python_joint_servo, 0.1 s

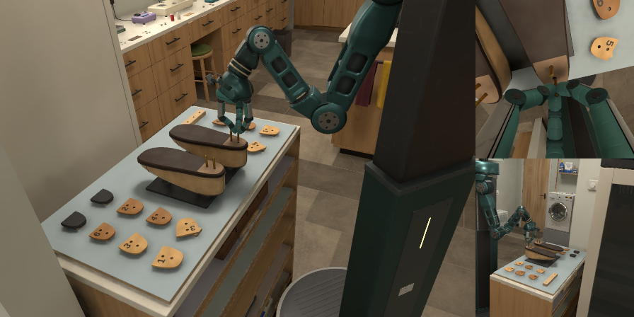R joints -57 10 134 20 -108 163, 235 301 159, -1 0 -100, -6 -100 0, 1, tips 0 -7 152, 9 5 152, -8 5 152. Torso joints 773. Base. Camera -594 615 664, 77 -29 -57, -38 -92 -5
arm.servo_j([-0.988, 0.182, 2.338, 0.347, -1.877, 2.837])
arm.gripper.move(0.001)
arm.move_thumb(0.000, -0.007, 0.152)
arm.move_index(0.009, 0.005, 0.152)
arm.move_middle(-0.008, 0.005, 0.152)
torso.move(0.773)
base.move(0.000, 0.000, 0.000)

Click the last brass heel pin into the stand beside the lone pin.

arm.servo_j([-0.990, 0.175, 2.338, 0.345, -1.870, 2.836])
arm.gripper.move(0.000)
arm.move_thumb(0.000, -0.001, 0.149)
arm.move_index(0.001, 0.001, 0.148)
arm.move_middle(-0.001, 0.001, 0.148)
